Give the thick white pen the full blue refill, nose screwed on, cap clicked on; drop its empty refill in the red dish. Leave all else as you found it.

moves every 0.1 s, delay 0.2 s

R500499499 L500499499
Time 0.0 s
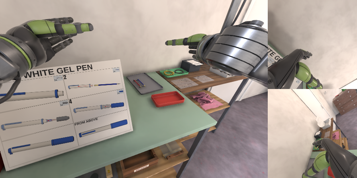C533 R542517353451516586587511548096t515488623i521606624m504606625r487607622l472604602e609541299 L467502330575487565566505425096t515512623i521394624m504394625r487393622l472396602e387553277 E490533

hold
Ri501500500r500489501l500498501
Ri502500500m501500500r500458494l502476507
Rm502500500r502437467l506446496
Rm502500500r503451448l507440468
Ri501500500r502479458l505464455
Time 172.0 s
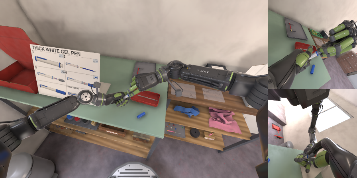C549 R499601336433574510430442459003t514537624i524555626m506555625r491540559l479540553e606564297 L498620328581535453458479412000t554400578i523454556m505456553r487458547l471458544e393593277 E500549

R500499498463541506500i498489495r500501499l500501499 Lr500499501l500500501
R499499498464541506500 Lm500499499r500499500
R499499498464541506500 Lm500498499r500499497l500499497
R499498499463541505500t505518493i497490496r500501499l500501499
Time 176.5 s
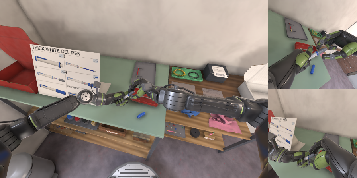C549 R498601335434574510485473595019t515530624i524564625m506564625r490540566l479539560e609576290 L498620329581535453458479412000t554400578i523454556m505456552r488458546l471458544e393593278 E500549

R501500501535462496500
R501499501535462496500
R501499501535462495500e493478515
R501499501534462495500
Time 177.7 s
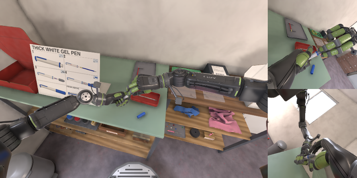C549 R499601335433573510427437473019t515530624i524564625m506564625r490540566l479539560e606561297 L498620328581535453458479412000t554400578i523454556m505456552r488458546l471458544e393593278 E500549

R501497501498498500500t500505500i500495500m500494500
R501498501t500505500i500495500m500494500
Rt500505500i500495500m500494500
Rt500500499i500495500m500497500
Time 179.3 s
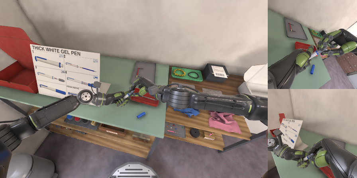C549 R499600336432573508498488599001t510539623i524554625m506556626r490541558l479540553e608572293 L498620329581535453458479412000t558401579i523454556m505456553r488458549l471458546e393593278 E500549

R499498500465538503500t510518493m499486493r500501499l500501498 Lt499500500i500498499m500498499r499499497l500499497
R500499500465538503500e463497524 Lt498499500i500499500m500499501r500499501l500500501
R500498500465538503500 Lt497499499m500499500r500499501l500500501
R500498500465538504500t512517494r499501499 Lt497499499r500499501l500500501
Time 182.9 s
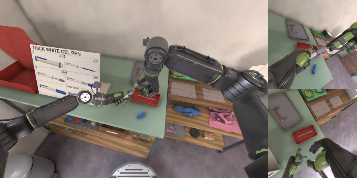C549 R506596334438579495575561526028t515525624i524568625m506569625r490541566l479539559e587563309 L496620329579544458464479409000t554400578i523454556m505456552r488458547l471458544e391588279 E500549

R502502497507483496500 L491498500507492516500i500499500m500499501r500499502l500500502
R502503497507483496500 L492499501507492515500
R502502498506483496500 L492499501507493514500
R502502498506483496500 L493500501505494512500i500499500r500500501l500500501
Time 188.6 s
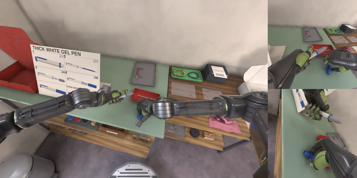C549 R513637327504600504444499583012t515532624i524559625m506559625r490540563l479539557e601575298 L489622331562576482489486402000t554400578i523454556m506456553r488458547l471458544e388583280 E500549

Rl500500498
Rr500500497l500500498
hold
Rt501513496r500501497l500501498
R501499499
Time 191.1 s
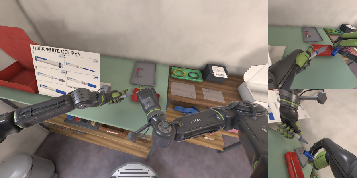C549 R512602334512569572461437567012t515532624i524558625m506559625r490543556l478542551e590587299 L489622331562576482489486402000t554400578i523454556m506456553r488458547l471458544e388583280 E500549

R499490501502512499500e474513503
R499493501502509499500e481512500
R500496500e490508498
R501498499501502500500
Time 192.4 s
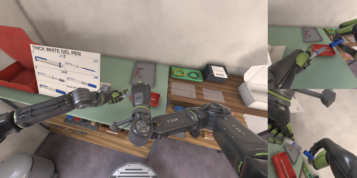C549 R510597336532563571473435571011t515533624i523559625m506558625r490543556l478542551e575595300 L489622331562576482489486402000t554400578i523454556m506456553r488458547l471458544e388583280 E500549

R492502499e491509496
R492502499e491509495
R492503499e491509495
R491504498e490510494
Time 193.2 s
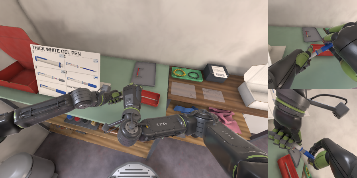C549 R501600336533562571470436571011t515533624i523558626m506558625r490543556l478542551e567602296 L489622331562576482489486402000t554400578i523454556m506456553r488458546l471458544e388583280 E500549

Li500499500m500499500r500499502l500500502
hold
Lr500499501
Lr500499501l500500501
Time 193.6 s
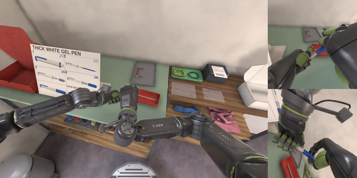C549 R499601336533562571470436570011t515533624i523558626m506558625r490543556l478542551e565603296 L489622331562576482489486402000t554400578i523454556m506456553r488458548l471458545e388583280 E500549

Li500498499m500497499r500498497l500499497
hold
R502500499
Lm500498500
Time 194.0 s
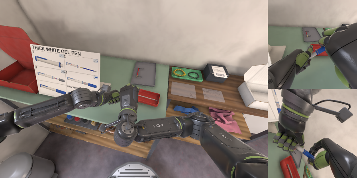C549 R499601336533562571470436570011t515532624i523558626m506558625r490543556l478542551e565603296 L489622331562576482489486402000t554400578i523454557m506456553r488458547l471458544e388583280 E500549

Rt501519493 Li500499499
hold
hold
R498500499
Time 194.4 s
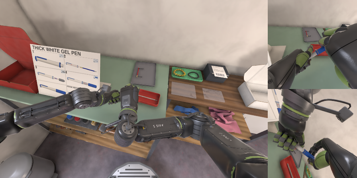C549 R500601336533562571470436570011t515533624i523558626m506558625r490543556l478542551e565604295 L489622331562576482489486402000t554400578i523454556m506456553r488458546l471458544e388583280 E500549

R495501499e493507494
R494502499e492510491
R494502498e492509492 Li500499500m500499500r500499502l500500502
R493502498e492507493
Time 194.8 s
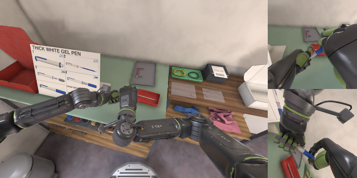C549 R498602336533562571471436571011t513533624i523558625m506558625r490543556l478542551e564606294 L489622331562576482489486402000t554400578i523454556m506456553r488458546l471458544e388583280 E500549

R494502498e493507493
R496501498 Ll500500501
R498500498t505519494 Li500498498m500498499r499499498l500499499
R502498498e501502497 Lr499498497l500499497
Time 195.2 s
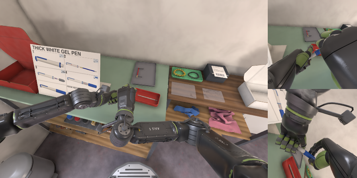C549 R497602336534562571471436571011t512533624i523558625m506558625r490543556l478542551e562608291 L489622331563576482489486402000t554400578i523454557m506456553r488458548l471458546e388583279 E500549

R506497499e504504494
R508496499e506505493
R509496499500500500500e506505493
R509496499e504505493
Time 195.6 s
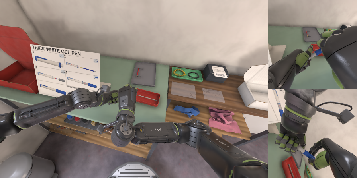C549 R498602336533563571470436571011t515532624i523558626m506558625r490543556l478542551e563610289 L489622331563576482489486402000t554400578i523454556m506456552r487458546l471458544e388583280 E500549

R507497500e503505494
R506497500e502503497
hold
L498500499500499500500
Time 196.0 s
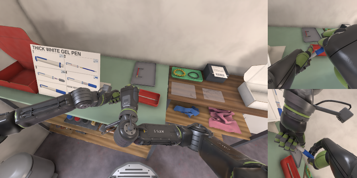C549 R500601336533563571470436571011t516532624i523558626m507558625r490543556l478542551e564612287 L490621331562576482488486402000t554400578i523454556m506456552r487458546l471458544e389583281 E500549

hold
hold
L498501500i500499497m499498497r500499498
Rt499517494i499491496m499493497 Lt503501500i500501505m499501508r501502509l500500506
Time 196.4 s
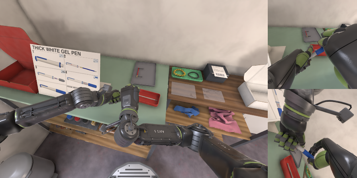C549 R500601336533563571470436571011t516532624i523558626m507558625r490543556l478542551e564612287 L490621331561577482489486402000t554400578i523454556m506456552r487458546l471458544e389583281 E500549

Lt507503501i499495527m499495532r501499530l501500523
Lt509504502i500484538m500481546r500482545l499488536
Rt501516495i498492498 Lt507504501i501481530m500478536r500478537
Rm500493497 Li501487513m500483516r499482519l498488515
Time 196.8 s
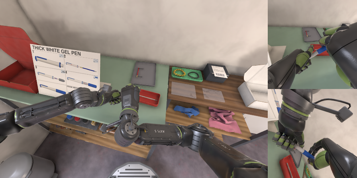C549 R501601336533562571470436571011t514532624i524558625m506558625r490543556l478542551e565612287 L489622331562577482489486402000t561402579i522451582m505453583r488457577l472458567e388583280 E500549

Li500492505m500490506r500491507l499494505
Lr500495503l500496503
Lm500496502
Li500499500
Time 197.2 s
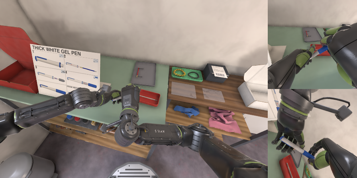C549 R501601336533562571470436571011t514532624i523558626m507558625r490543556l478542551e565612287 L489622331562576482489486402000t564405579i523435597m505433601r488438597l470444583e388583280 E500549

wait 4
Rt503515495i499493497m499494497 L502499499
hold
hold
hold
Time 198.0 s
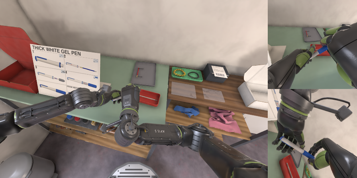C549 R501601336533562571470436571011t515532624i523558625m506558625r490543556l478542551e565612287 L489622331562576482489486402000t564405579i523434597m505431602r488436597l470443584e388583280 E500549

hold
R503502491
R507506482e503510485
R510509477498500501500e505516475
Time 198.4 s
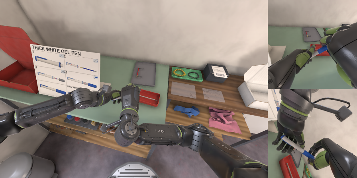C549 R501601335533562571470436571011t515532624i524558625m506558625r490543556l478542551e565612286 L489622331562576482489486402000t564405579i523434597m505431602r488436597l470443584e388583280 E500549

R512510478496501502500e505518471
R514512484492502504500e505516472
R517514491487502505500e506511479
R518514496484502506500e508506485
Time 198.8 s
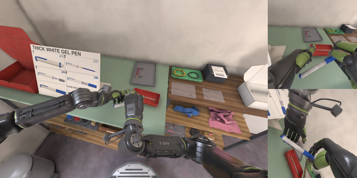C549 R506606327532568566473440575011t515532624i524558625m506558625r490543556l478542551e567620275 L489622331562576483489486402000t564405579i523434597m505431602r488436597l470443584e388583280 E500549

R518513497484502507500e505507484
R518513497484502507500e502509480
R518514497484502507500e503507483
R518513498484502508500
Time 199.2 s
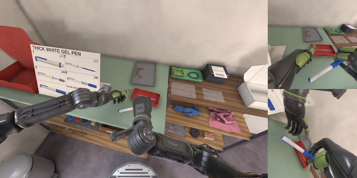C549 R513613325526585547480457588011t515532624i524558625m506558625r490543556l478542551e570623267 L489622331562576482489486402000t564405579i523434597m505431602r488436597l470443584e388583280 E500549

R518513499484502507500
R518514499483503507500
R518515498483503507500
R517515498485502507500
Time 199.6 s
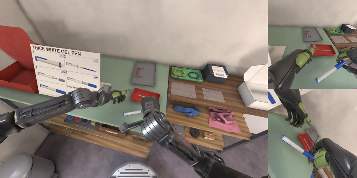C549 R520620323517596523487479597011t515532624i524559625m506558625r490543556l478542551e572624263 L489622331562576482489486402000t564405579i523434597m505431602r488436597l470443584e388583280 E500549

R516517498486502506500
R512521498490501505500
R507524498494501503500
R503521499
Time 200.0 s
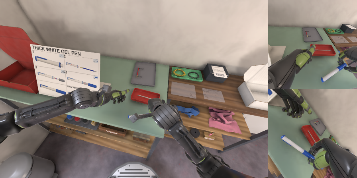C549 R526628322508600503490498599011t515532624i524559625m506558625r490543556l478542551e575625259 L489622331562576482489486402000t564405579i523434597m505431602r488436597l470443584e388583280 E500549

R501516499500500500500
R501511499
R501506499
R501504499
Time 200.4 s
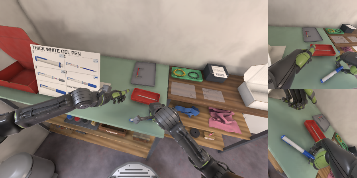C549 R526636322507600501491500600011t515532624i523558625m506558625r490543556l478542551e577625254 L489622331562576482489486402000t564405579i523434597m505431602r488436597l470443584e388583280 E500549

hold
Rt501516495m500495499
hold
Rt501512497i499495499m500496499
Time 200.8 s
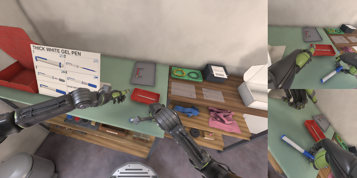C549 R526636323507600502491499600011t515532624i523558625m506558625r490543556l478542551e577625254 L489622332562576483489486402000t564405579i523434597m505431602r488436597l470443584e388583281 E500549

Rt501504499i500498499m500499499
Rt500499500i500501500m500501499
Rt500497500i500504500m500503500
Rt500495500i500506500m500505500
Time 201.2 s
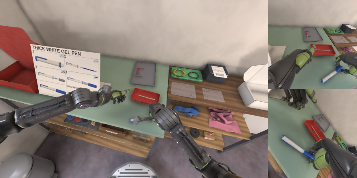C549 R526636323507600502491499600013t515531624i523558625m506559625r490543556l478542551e577625254 L489622332562576483489486402000t564405579i523434597m505431602r488436597l470443584e388583280 E500549

Rt501491500i500512500m500511500r500500503l501498502
Rt501490500i500514501m500508500r500499504l500499503
Rt501490501i501513502r500498507l500498506
Rt501492501i501510502r500499504
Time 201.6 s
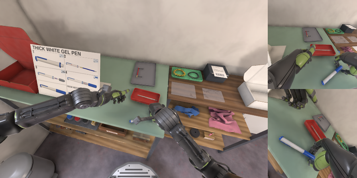C549 R526636322507600501491499600026t515526623i523566624m506568625r490542559l479540553e577625254 L489622332562576482489486402000t564405579i523434597m505431602r488436597l470443584e388583280 E500549

Rt500498501r500499505l501499505
R501502499t500507500i500502501m500498500l501500502
R500495499t501514498i500497500m500496499r500500499l501501499
R500486500t501518496i500494499m500494498r500500497l501500497
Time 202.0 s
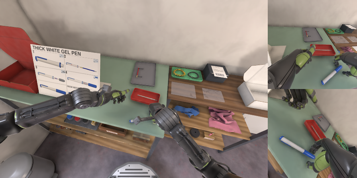C549 R526636322507600501491499600032t515522624i523569625m506569625r490540565l479539559e577625254 L489622332562576483489486402000t564405579i523434597m505431602r488436597l470443584e388583281 E500549

R500476500t500497501i500500501m500502501r500500501l500500501
R500472500t499491502i500503501r500500502l500500502e494495520
R500471499r500500502l500500502
R500472499r500500501
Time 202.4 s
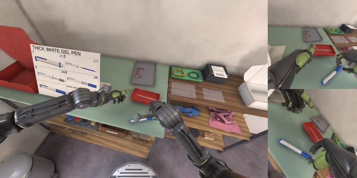C549 R526628322507600501491500600025t515528624i523568626m506568625r490540565l479539559e575624259 L489622331562576482489486402000t564405579i523434597m505431602r488436597l470443584e388583280 E500549

R500476499
R499481499r500500501
R500489499
hold
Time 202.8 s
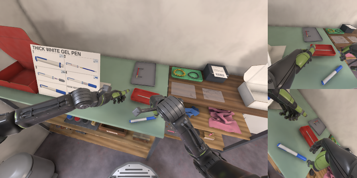C549 R526618322508600501491500600029t515525624i523569626m506569625r490540566l479539559e571623267 L489622331562576482489486402000t564405579i523434597m505431602r488436597l470443584e388583280 E500549

hold
hold
hold
hold
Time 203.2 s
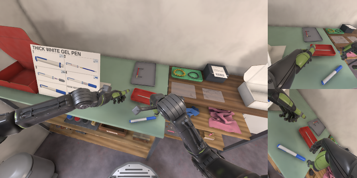C549 R526617322508600501491500600030t515525624i523569626m506569625r490540566l479539559e571622268 L489622331562576482489486402000t564405579i523434597m505431602r488436597l470443584e388583280 E500549

hold
hold
hold
hold
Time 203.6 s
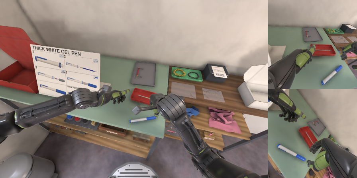C549 R526617322508600501491500600030t515525624i523569626m506569625r490540566l479539559e571622268 L489622331562576482489486402000t564405579i523434597m505431602r488436597l470443584e388583280 E500549

done
